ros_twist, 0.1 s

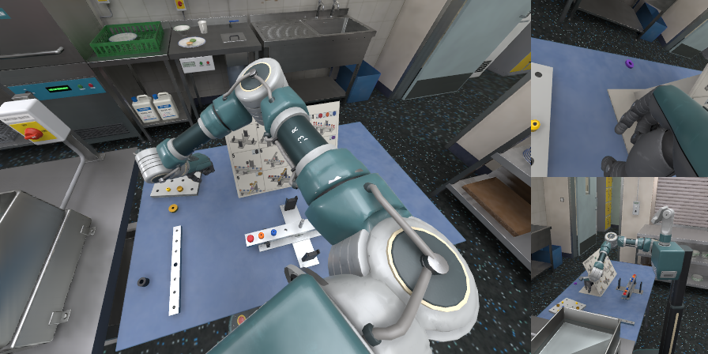R 567 -74 115, 1 -6 -100, 46 -88 6, 17, tips 15 25 124, 15 70 125, 7 44 74, -10 40 66, -21 39 60. Base. Head -35 54. Camera 115 -44 651, 48 -33 -81, -57 -82 0

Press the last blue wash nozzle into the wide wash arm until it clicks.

twist: {linear: {x: 0.157, y: 0.094, z: -0.034}, angular: {x: 0.02, y: 0.03, z: 0.69}}
gripper: {position: 0.017}
thumb: {thumb_x: 0.000, thumb_y: 0.000, thumb_z: 0.000}
index: {index_x: 0.000, index_y: 0.000, index_z: 0.000}
middle: {middle_x: 0.000, middle_y: 0.000, middle_z: 0.000}
ring: {ring_x: 0.000, ring_y: 0.000, ring_z: 0.000}
little: {little_x: 0.000, little_y: 0.000, little_z: 0.000}
cmd_vel: {linear: {x: 0.000, y: 0.000}, angular: {z: 0.00}}
head: {pan: 0.00, tilt: 0.00}
